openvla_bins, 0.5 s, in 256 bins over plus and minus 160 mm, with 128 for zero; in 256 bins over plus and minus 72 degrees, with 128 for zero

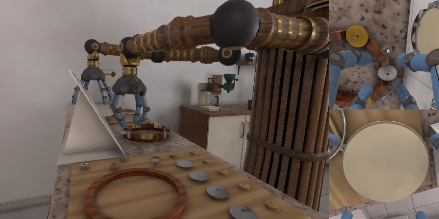R -394 -56 1080, -3 99 16, -65 10 -76, 195, tips 0 -110 179, 109 0 179, 0 109 179, -109 0 179. L -143 43 786, -4 99 16, -37 13 -92, 69, tips 0 44 179, 44 0 179, 0 -44 179, -44 0 179. Base. Camera 1121, 3 -99 -16

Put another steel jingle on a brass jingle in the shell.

128 128 128 128 128 128 255 128 128 128 128 128 128 128 128 128 128 128 128 185 134 56 128 128 128 94 128 128 128 128 128 128 128 128 128 128 128 128 128 128 128
